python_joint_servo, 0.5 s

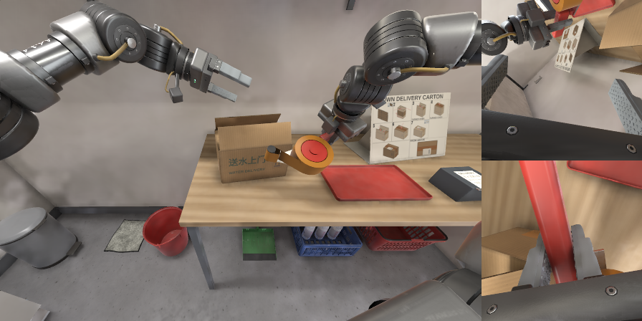R joints 152 49 -134 121 -77 7 50, 497 -431 217, 41 -22 -89, -91 -22 -36, 22. L joints 112 3 -84 57 -41 52 118, 570 -154 370, -22 -88 -43, 84 6 -54, 109. Torso joints 582. Base. Head -17 38. Camera 133 -26 491, 76 -23 -61, -30 -96 0
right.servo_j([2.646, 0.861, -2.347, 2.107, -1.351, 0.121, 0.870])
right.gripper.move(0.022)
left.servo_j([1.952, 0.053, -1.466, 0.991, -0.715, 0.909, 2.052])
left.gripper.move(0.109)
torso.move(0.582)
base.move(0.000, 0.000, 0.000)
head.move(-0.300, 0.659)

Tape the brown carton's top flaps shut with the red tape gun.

right.servo_j([2.682, 1.208, -2.254, 1.885, -1.331, -0.217, 0.330])
right.gripper.move(0.000)
left.servo_j([1.968, -0.179, -1.888, 0.549, -0.489, 1.126, 1.743])
left.gripper.move(0.110)
